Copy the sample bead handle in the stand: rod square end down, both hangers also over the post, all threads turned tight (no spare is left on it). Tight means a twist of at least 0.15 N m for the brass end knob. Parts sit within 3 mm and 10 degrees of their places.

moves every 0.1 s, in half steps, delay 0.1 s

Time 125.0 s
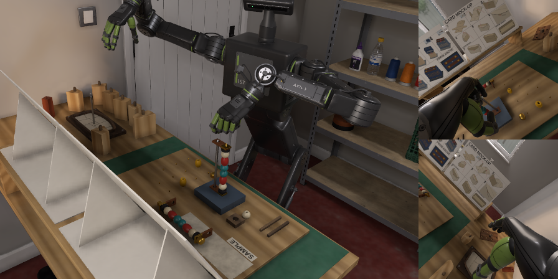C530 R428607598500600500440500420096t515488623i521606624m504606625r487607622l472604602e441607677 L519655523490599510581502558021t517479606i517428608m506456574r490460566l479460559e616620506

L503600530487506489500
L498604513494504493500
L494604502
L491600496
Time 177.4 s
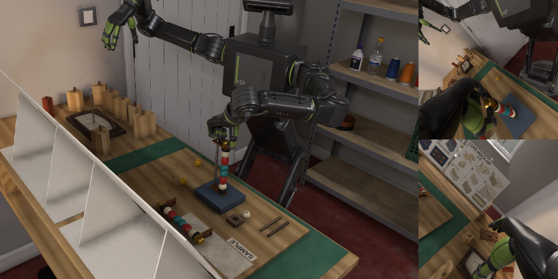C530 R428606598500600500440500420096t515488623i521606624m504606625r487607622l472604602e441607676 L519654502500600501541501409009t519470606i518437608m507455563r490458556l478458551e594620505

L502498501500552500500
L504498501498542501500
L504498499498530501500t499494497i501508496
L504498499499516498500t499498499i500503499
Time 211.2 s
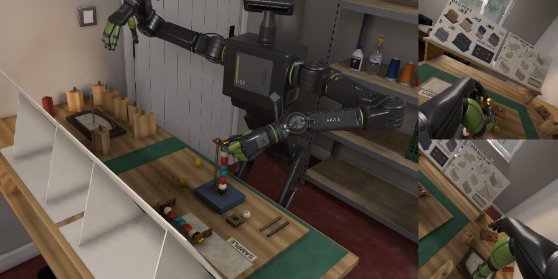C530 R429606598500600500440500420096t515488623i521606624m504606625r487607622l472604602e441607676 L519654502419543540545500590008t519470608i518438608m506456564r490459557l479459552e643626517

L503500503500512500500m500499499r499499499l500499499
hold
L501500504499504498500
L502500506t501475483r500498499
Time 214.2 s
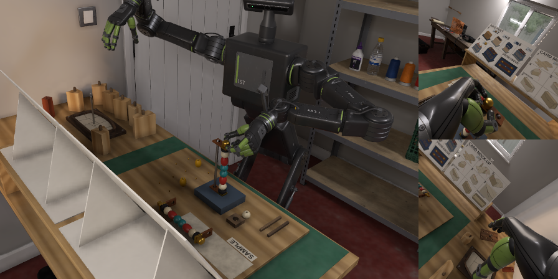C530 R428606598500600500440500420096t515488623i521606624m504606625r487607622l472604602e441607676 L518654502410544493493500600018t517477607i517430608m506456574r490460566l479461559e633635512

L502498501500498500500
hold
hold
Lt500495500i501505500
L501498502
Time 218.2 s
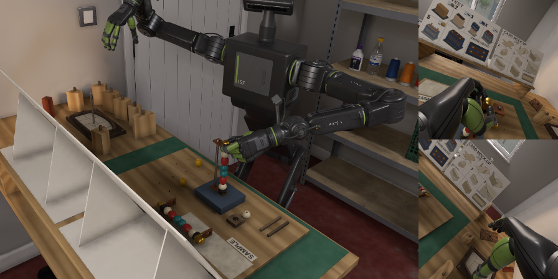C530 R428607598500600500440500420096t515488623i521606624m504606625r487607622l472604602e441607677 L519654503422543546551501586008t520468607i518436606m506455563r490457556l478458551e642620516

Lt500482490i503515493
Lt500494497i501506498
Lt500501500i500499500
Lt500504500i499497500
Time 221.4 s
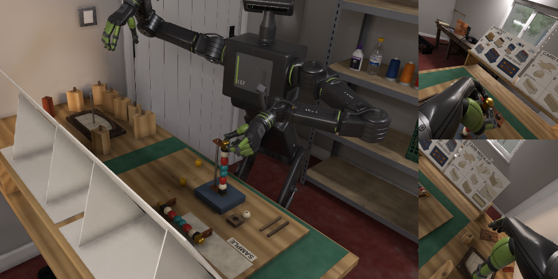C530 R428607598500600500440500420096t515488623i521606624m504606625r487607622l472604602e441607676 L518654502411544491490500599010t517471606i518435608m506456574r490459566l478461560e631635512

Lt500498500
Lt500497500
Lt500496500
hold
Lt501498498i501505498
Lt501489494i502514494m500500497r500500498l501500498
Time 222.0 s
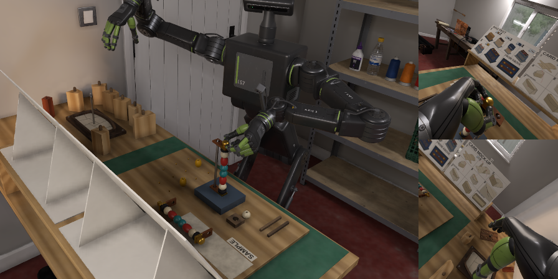C530 R428607598500600500440500420096t515488623i521606624m504606625r487607622l472604602e441607676 L518654502410544491490500599008t517468607i517433608m506456574r490459566l478461560e631635512

Lt502481488i504521488r500500497
Lt503477487i505522487m500500497r500500497l501500497
Lt503476486m500500497r500500497
L501498502m500500497r500500497l501500498
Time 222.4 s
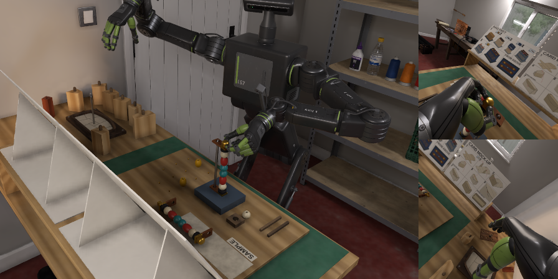C530 R428607598500600500440500420096t515488623i521606624m504606625r487607622l472604602e441607676 L518654502411544491490500599008t518468607i518435608m506456571r490459563l479461557e631635512

Lm500500497r500500497l500500498
Lm500500497l500500498
L502498501500504500500m500500497r500499497l500500498
L502498501500510500500
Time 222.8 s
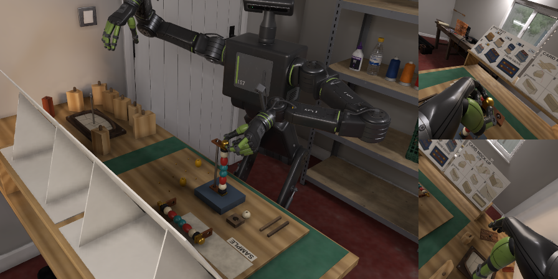C530 R428607598500600500440500420096t515488623i521606624m504606625r487607622l472604602e441607676 L518654502410544491490500599007t518468607i517435608m507456567r490460560l479460555e631635511

L502500499500516500500m500500497r500499498l500499498
L502500499500524500500
L502500501500530500500t502476483m500499498r500499498l500499498
L502500501500532500500
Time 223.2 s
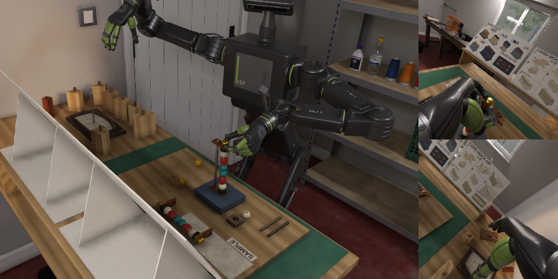C530 R428607598500600500440500420096t515488623i521606624m504606625r487607622l472604602e441607676 L518654502410544501501500600007t519469608i518436607m507456564r490459557l478460552e636634514

L502500499500534500500
L502500499500534500500
L502500501500534500500
L501500504501532498500
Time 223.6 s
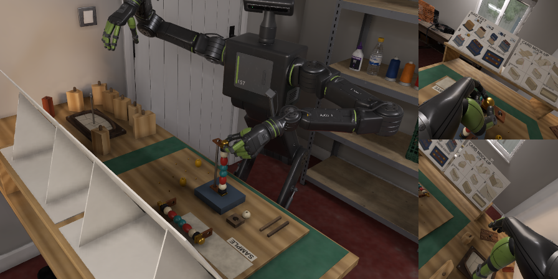C530 R429607598500600500440500420096t515488623i521606624m504606625r487607622l472604602e441607676 L518654502413544523525501597008t519468608i518436606m507455563r490458556l478459551e642631517

Re499500498 L501500504501532498500e500466500
L502500506502528499500
L502500506500522500500i504521489r499499500l500499500
L501500504500514500500e491462496
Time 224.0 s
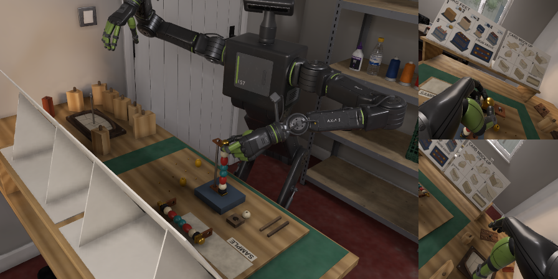C530 R429607598500600500440500420096t515488623i521606624m504606625r487607622l472604602e441607676 L519654503420544541546500589008t519468608i518436606m507455563r490458556l478459551e643625517

hold
hold
hold
hold
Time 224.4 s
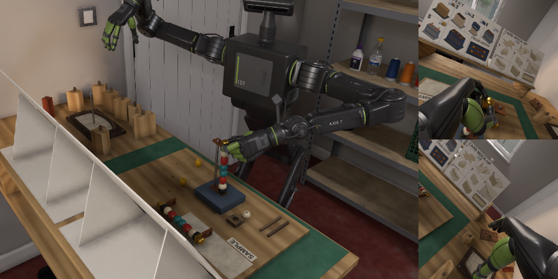C530 R429606598500600500440500420096t515488623i521606624m504606625r487607622l472604602e441608676 L519654503422543546551500586007t520468608i519436607m507455563r489457556l478458551e642620517

Lt499487492i501511495
Lt500501500i500501500
Lt500502500i500498500
Lt500505500i500496500
L499498504t499508501i499494500m500501503r500501502l500501501
Lt498506501i498494501m500501506r500500504l501502505
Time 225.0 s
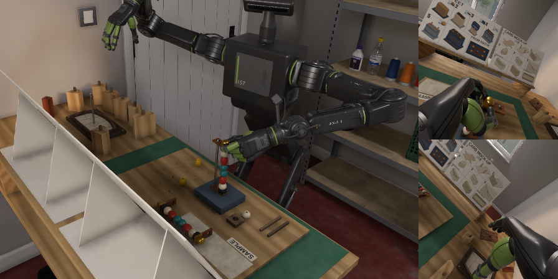C530 R429606598500600500440500420096t515488623i521606624m504606625r487607622l472604602e441608676 L519654503423543546551500586012t520472608i518433607m507455563r489457556l478458551e642620516

Lt498503499m500500506r500501504l501501503
Li499497501m500500506r501503504l501502503
L502500501500498500500i499498501m500500505r501502504l501502503
L502500501500494500500t499500499m500500504r500502503
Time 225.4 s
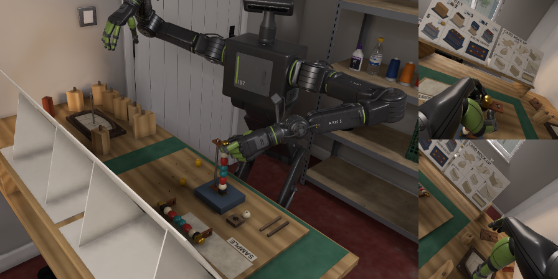C530 R428607598500600500440500420096t515488623i521606624m504606625r487607622l472604602e441608676 L519654503423544546551500586019t518476607i517428607m507456571r490460562l478461555e642620516

L502500501500488500500r500500502
L502500499500478500500m500500502r500500502l500500501
L502502499500472500500
L502498501501468502500i500501500l500499501
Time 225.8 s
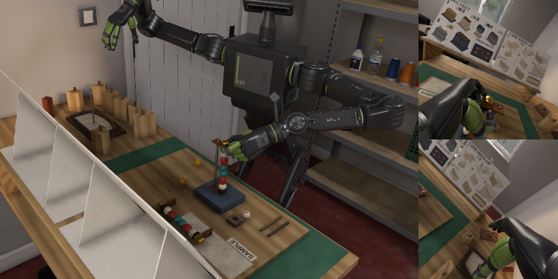C530 R428607598500600500440500420096t515488623i521606624m504606625r487607622l472604602e441608676 L519654503418544537541500591019t517476606i516427608m507456574r490460565l479462558e643625517

L501494502501466502500i500502500m499500501r500499501
L499494502501466502500i500503500l500499501
L499496504501466502500t500499500i500503499
L501498504501468502500t501490497i502510496m500500497r500500498l500500499
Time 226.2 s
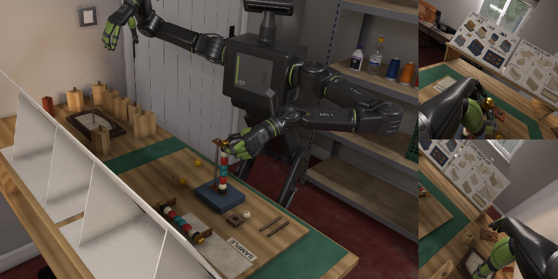C530 R429607598500600500440500420096t515488623i521606624m504606625r487607622l472604602e441608676 L518654502412544516518500598018t517476606i517429608m506456575r490460566l479461559e641631516

L501498504500470500500t502482493i503517492r500500497l501500497
L499498504500470500500t502480492i503519491m501500497
L499498504500476500500t501486495i502513495m501500497r500500497l501499497
L501498502500484500500t502490497i502510496m500500497r500500497
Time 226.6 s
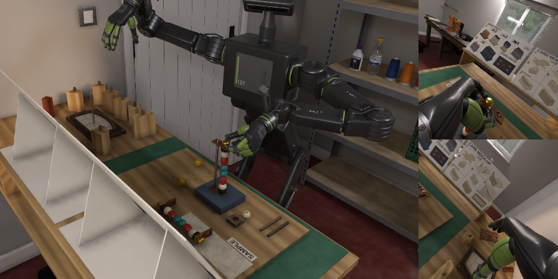C530 R428607598500600500440500420096t515488623i521606624m504606625r487607622l472604602e441608676 L518654502410543496496500600008t517469605i518435606m506456571r490460563l479461556e635634513

L500500500500490500500t501496498i501506497m500500497l500500498
L500500500t501501500i500502499m500500497r500500497l500500498e493498496
Lt501503500i500500499m500500497l500500498e499496498
Li500499500m500500497r499499498l500499498
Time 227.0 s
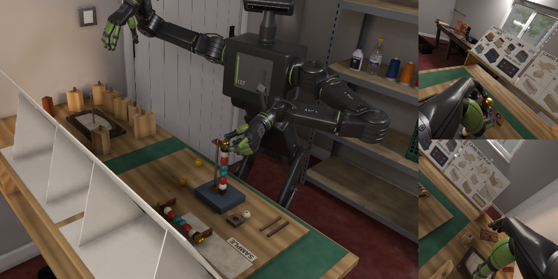C530 R428606598500600500440500420096t515488623i521606624m504606625r487607622l472604602e441607676 L518654502410543491490500599008t517469605i518435607m506456567r491460559l479460554e631635512

Lt500499501i500501500m500499499l500499500
Lt500498501i500501501m500500501r500499501l500500501
Lt500500501i500500501m500500503r500500502
Lt500503501i500498501m500501505l501502503
Lt499506502i499496500m500500506r500503504l500501505
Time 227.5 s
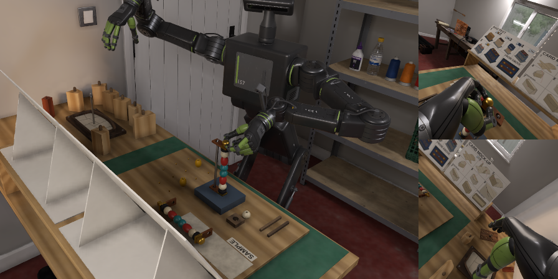C530 R428607598500600500440500420096t515488623i521606624m504606625r487607622l472604602e441607676 L518654502410543491490500599010t518470606i518434608m506456567r490459560l479460554e631635512

Lt499505500m500500506l500501505
Lr500501503l500500503
Li500499500l500500502
L501498502r500499501
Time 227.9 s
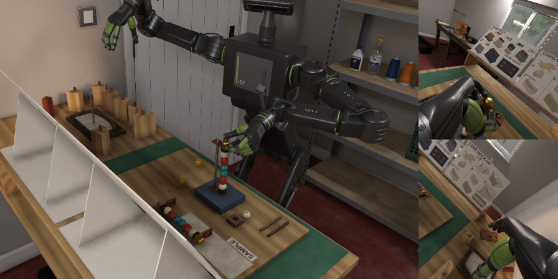C530 R428607598500600500440500420096t515488623i521606624m504606625r487607622l472604602e441607676 L518654502410543491490500599017t517475606i517431608m506457574r490461564l479461559e631635512

L498500501t501497500i501504500r500499502
L498500501t501495500i501505500
L498500501i501505500
Li500505500
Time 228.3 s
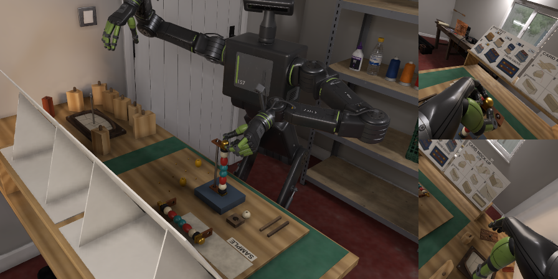C530 R429607598500600500440500420096t515488623i521606624m504606625r487607622l472604602e441607676 L518654502410543491490500599012t517472606i518434608m506457574r490460566l478461560e630635511

Li499500500
Lt500498500
Lt500496498i501507497m500500499r500499499l501500499
Lt501487494i503516492m500500497r500500497l501500497
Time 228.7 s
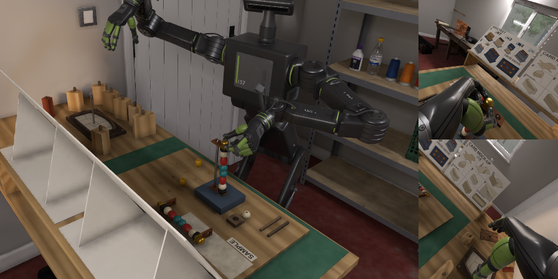C530 R428607598500600500440500420096t515488623i521606624m504606625r487607622l472604602e441607676 L517654502410544491490500599009t518470607i517435608m506456574r490460566l478461560e630635511

Lt502479488i505522486m500500497
Lt502481489i504520488m500500497r500500497l501500497
Lt502479488i505522487m500500497r500500497l501500497
L501498502500504500500t502480489i504521487m500500497r500500497
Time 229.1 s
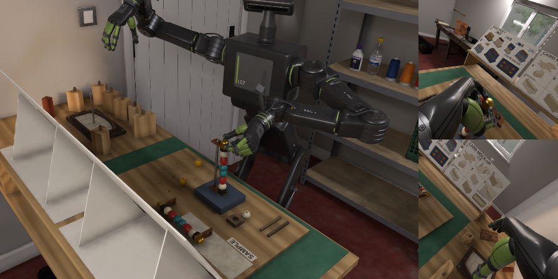C530 R428607598500600500440500420096t515488623i521606624m504606625r487607622l472604602e441607676 L517654502410544491490500599008t518470606i518437607m506456570r490460562l479461556e630635511

L501498502500508500500m500500497r500500497l500500498
L501498502500514500500t502479488i505522486m500500497r500499497l500500498
L501498502500522500500t501482489i503519488m500500497l500499498
L502498501500528500500t500486492i502515492m500500497r500499497l500499498
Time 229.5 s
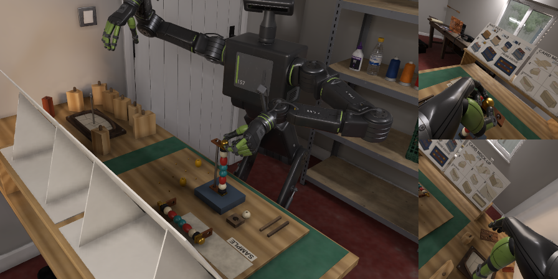C530 R429607598500600500440500420096t515488623i521606624m504606625r487607622l472604602e441607676 L517654502410544498497500600008t518470607i518437608m507456566r491460558l479461553e633635512

L502498501500532500500t500485492m500500497
L503498503500534500500t500488493i503513493m500499498r499499498l500499499
L503500503500534500500t500485492i503516492l500499499
L501500504500534500500t501483490i504518490r499498500
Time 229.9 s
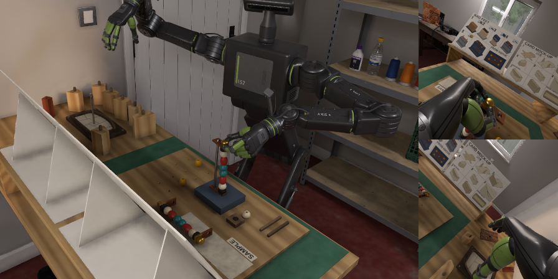C530 R429606598500600500440500420096t515488623i521606624m504606625r487607622l472604602e441607676 L518654502412544519521500598008t519470607i518437607m507456563r490459556l479459551e640632516

L501500504499534498500t501481488i504520488m500499500r500498500l500499499
L501500504501532498500t501478487i505521487l500499500e504466499
L502500506502530499500
L500500506500524500500t501478486
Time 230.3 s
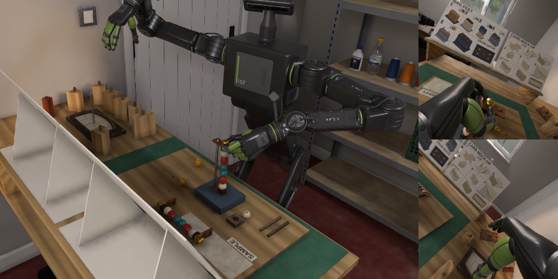C530 R429606598500600500440500420096t515488623i521606624m504606625r487607622l472604602e441607676 L518654503419544539543500590009t519470607i518437607m506455562r490457556l478458551e643627517

L499498504500514500500
L501498504500508500500e493474498
Le498484499
hold
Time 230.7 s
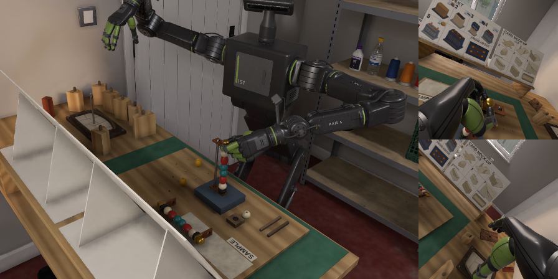C530 R428607598500600500440500420096t515488623i521606624m504606625r487607622l472604602e441607677 L519653503422543546552501586009t519470607i518437607m506455562r490457556l478458551e642621516

Lt500480487i504519489
Lt500482489i503518491
Lt500492496i502508497
Lt499501500i499500500
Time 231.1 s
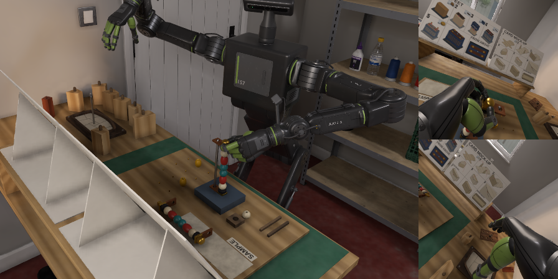C530 R428606598500600500440500420096t515488623i521606624m504606625r487607622l472604602e441607676 L519654503422543546551501586008t519470607i519437607m506455562r490457556l478458551e642620516

Lt499503500i497498499
Lt500505500i499495499
Lt499507500i498494500m500501504r500502503l501502502
Lt499504499i498494500m500502507r500503504l500501502
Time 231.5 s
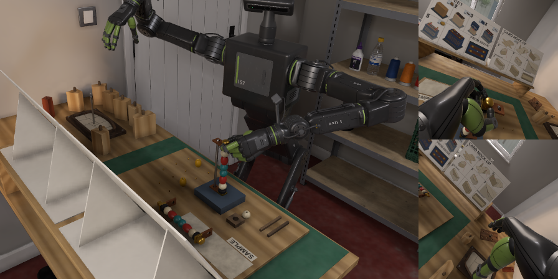C530 R429606598500600500440500420096t515488623i521606624m504606625r487607622l472604602e441607676 L519653503423543546552501586015t519474607i518433607m506455563r490457556l478458551e642620516

Li499497500m500502507r500502507l501502506
Li500500501m500500506l500500504
Lt499499500i500501500m500500505r500500504l500500502
Li500501500r500500502l500500502
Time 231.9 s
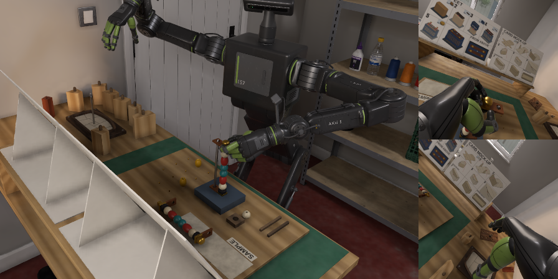C530 R428607598500600500440500420096t515488623i521606624m504606625r487607622l472604602e441607676 L518654503423543546552500586018t518477606i517430608m506457571r490460563l478460556e642620516

Lr500500502
hold
Lr500500501l500500501
L501500504500496500500
L501498504500492500500
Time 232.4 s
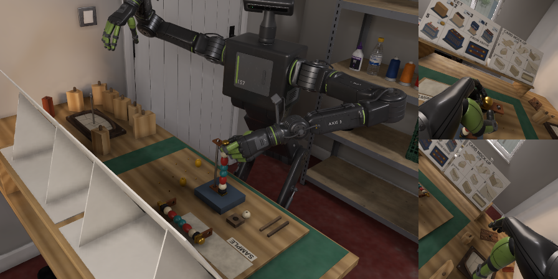C530 R428607598500600500440500420096t515488623i521606624m504606625r487607622l472604602e441607676 L518654503423543546551501586017t517476606i517430607m506457574r490460566l478460558e642620516

L502498501500484500500l501500501
L502498501500476500500
L502498501500470500500m500499501l501501501
L501496502501468502500
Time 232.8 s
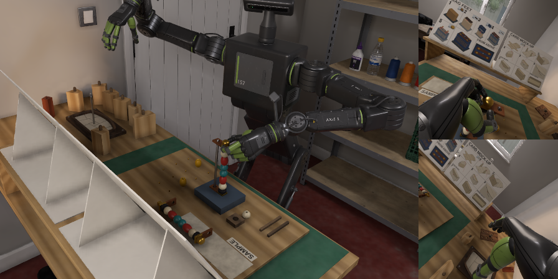C530 R429606598500600500440500420096t515488623i521606624m504606625r487607622l472604602e441607676 L518654503418544536540500592017t517476606i517430607m506457574r490460566l479460559e643626517

L501496502499468502500m499500501
L501498502499466502500
L501498502501466502500
L499498502501468502500
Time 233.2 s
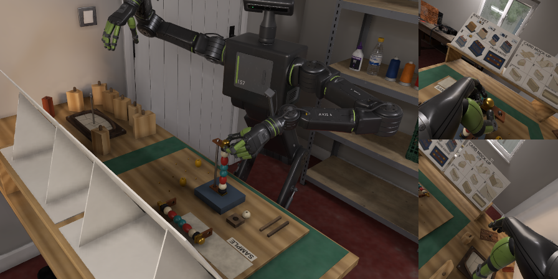C530 R429607598500600500440500420096t515488623i521606624m504606625r487607622l472604602e441607676 L518654502411543514516501599017t517476606i517430607m506456575r490460566l479461560e641632516

L499498504500470500500
L501498504500472500500e460508482
L501498504500478500500m501500500
L501498502500486500500
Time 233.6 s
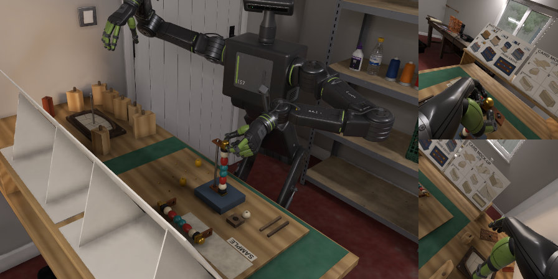C530 R428607598500600500440500420096t515488623i521606624m504606625r487607622l472604602e441607676 L518654502410543495495500600017t517476606i517430608m506457575r490460566l479461560e634635513

L501500502500492500500
hold
hold
hold
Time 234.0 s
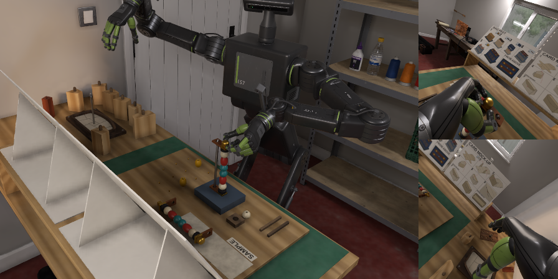C530 R428607598500600500440500420096t515488623i521606624m504606625r487607622l472604602e441607676 L518654502410543490489500599017t517476606i517430608m507456575r490460566l479461560e631635512

Lt501495500i501505500
L500500500
L498500501i501505500
L498498501i500505500
Lt500499500i500499500
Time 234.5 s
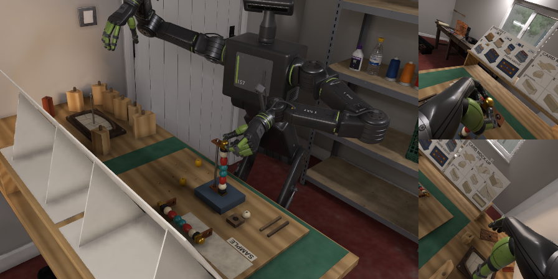C530 R428607598500600500440500420096t515488623i521606624m504606625r487607622l472604602e441607676 L517654502410543490490500599010t518471606i518435608m507457575r490460566l479461560e630636511

Lt500498500
L501498502500506500500t500494497i501509496m500500498r500500499l500500499
L502498501500512500500t501485493i503518491m500500497r500500497l500500497
L502498499500520500500t502479488i505523486m500500497
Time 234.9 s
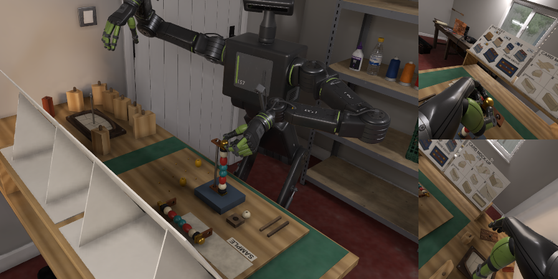C530 R428607598500600500440500420096t515488623i521606624m504606625r487607622l472604602e441607676 L517654502410543493492500600008t518470606i518436607m507457573r490460565l479461559e631635512

L502498499500526500500i504521487m500500497r500500497l501500497
L502498499500530500500t502476486i505523486m500500497r500500497l501499497
L501498502499530498500i504522487m500500497r500500497
L501498502500524500500m500500497r500500497l500500498
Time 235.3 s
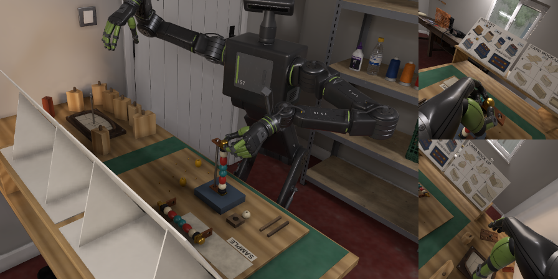C530 R429606598500600500440500420096t515488623i521606624m504606625r487607622l472604602e441607676 L518654502410543510512500599008t519470607i518437607m507456569r490460561l479460555e638633515

L501498504500516500500t501476484m500500497r500500497l500500498
L501498504500508500500
L499498504498504501500m500500497r500499498l500499498
hold
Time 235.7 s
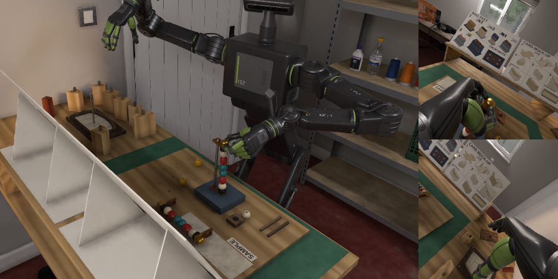C530 R429607598500600500440500420096t515488623i521606624m504606625r487607622l472604602e441607676 L518654502412543519521500598008t520470608i518438607m507456566r490460558l479460553e641632516

hold
L499498504500506500500m500499498r499499499l500499499
L501498504499512498500
L501498504499522498500
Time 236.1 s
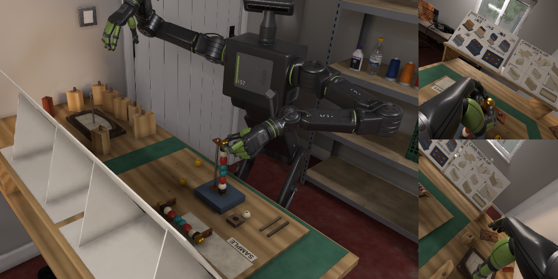C530 R429606598500600500440500420096t515488623i521606624m504606625r487607622l472604602e441607676 L518654502412543522524500597008t520470608i518438607m507456563r490459557l478459551e641631516

L503500503499528498500t500476483r500498499
L503500503500532500500e504466499
L506500505500532500500
L506500505499526498500
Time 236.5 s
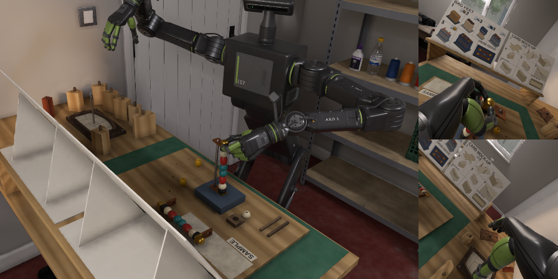C530 R428607598500600500440500420096t515488623i521606624m504606625r487607622l472604602e441607676 L518654502418543538543500590008t520470608i518437607m507455562r490457556l478459551e643627517

L506498505499516498500
L506498505500508500500
hold
Lt499476481i504522488
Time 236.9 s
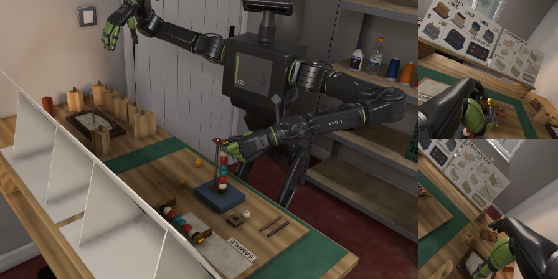C530 R428607598500600500440500420096t515488623i521606624m504606625r487607622l472604602e441607677 L519653502422543546551500586008t520470609i518438607m507455562r490457556l478459551e642620516

hold
hold
L506500505499500498500
L506500505499496498500
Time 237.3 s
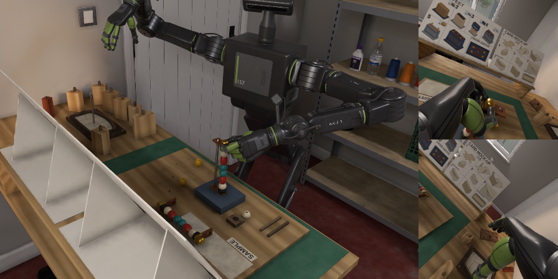C530 R428607598500600500440500420096t515488623i521606624m504606625r487607622l472604602e441607677 L519653502422543546551500586008t519469609i518437608m507455562r490457556l478459551e642619516

L506500507500494500500
L508500506500490500500
L507500504500490500500
L507500502500492500500
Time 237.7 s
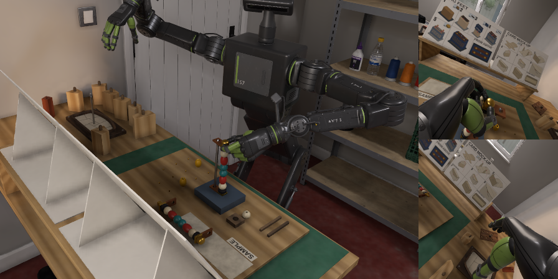C530 R428607598500600500440500420096t515488623i521606624m504606625r487607622l472604602e441607676 L519653502420543541546500589008t519469608i518437608m507455562r490457556l478459551e643623517

hold
hold
hold
L507500502500498500500
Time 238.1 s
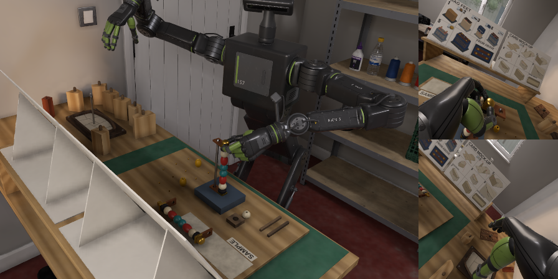C530 R428607598500600500440500420096t515488623i521606624m504606625r487607622l472604602e441607676 L519653502419543539544500590008t519469608i518437608m507455562r490457556l478459551e644625517

L507500504500496500500
L507500504500494500500
L507500504500492500500
L507500504499492498500
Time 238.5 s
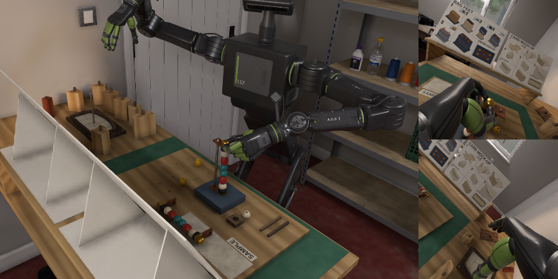C530 R428607598500600500440500420096t515488623i521606624m504606625r487607622l472604602e441607676 L519653502417543537541500591008t519469608i518437608m507455562r490457556l478459551e644626518

L507500504499494498500
hold
hold
L507500502500498500500
